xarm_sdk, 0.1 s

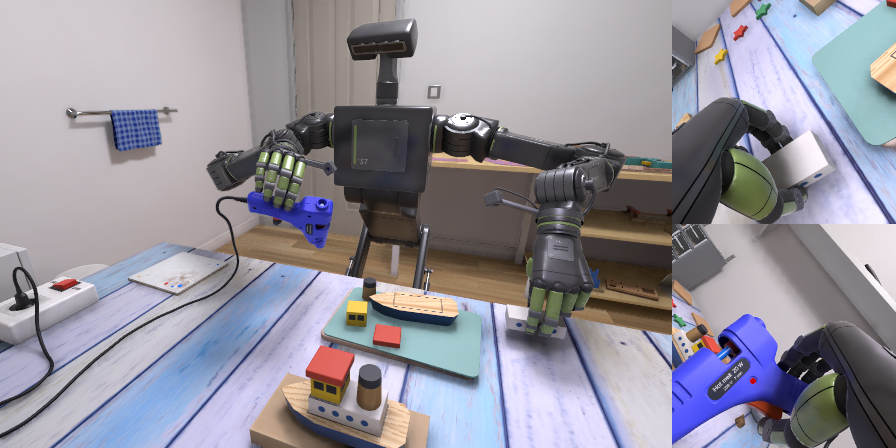R 606 -38 207, 72 12 -68, 52 55 65, 44, tips 15 13 124, 21 71 126, 4 73 125, -13 76 121, -28 69 109. L 523 369 40, 1 -1 -100, -100 4 -1, 35, tips 15 -20 124, 23 -71 125, 6 -70 125, -10 -40 60, -21 -40 55. Base. Camera 1061 222 370, -88 -32 -34, -34 94 0
right.set_servo_cartesian([605.5, -37.9, 206.6, 136.1, 19.4, 118.6])
right.set_gripper_position(393)
right.move_thumb(15.0, 12.8, 124.4)
right.move_index(20.7, 71.1, 125.5)
right.move_middle(3.8, 73.3, 125.4)
right.move_ring(-13.3, 75.8, 121.5)
right.move_little(-28.1, 69.4, 108.8)
left.set_servo_cartesian([522.8, 369.2, 39.7, -179.6, -0.3, -92.3])
left.set_gripper_position(312)
left.move_thumb(15.3, -20.2, 124.2)
left.move_index(23.4, -70.7, 125.2)
left.move_middle(6.5, -70.2, 125.1)
left.move_ring(-9.6, -39.8, 60.4)
left.move_little(-20.7, -39.9, 54.5)
base.move(0.0, 0.0, 0.0)

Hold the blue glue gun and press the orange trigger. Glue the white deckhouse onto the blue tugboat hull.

right.set_servo_cartesian([607.0, 8.4, 219.7, 130.3, 22.5, 119.8])
right.set_gripper_position(265)
right.move_thumb(15.3, 28.9, 122.4)
right.move_index(21.0, 64.7, 123.8)
right.move_middle(3.9, 67.7, 124.1)
right.move_ring(-13.3, 73.9, 121.4)
right.move_little(-28.2, 69.0, 108.8)
left.set_servo_cartesian([522.4, 368.6, 75.7, -179.6, -0.4, -94.3])
left.set_gripper_position(183)
left.move_thumb(16.1, -34.7, 121.5)
left.move_index(22.7, -64.7, 124.0)
left.move_middle(6.2, -62.6, 122.4)
left.move_ring(-9.7, -40.3, 58.2)
left.move_little(-20.6, -39.9, 52.8)
base.move(-0.1, 0.2, 0.0)
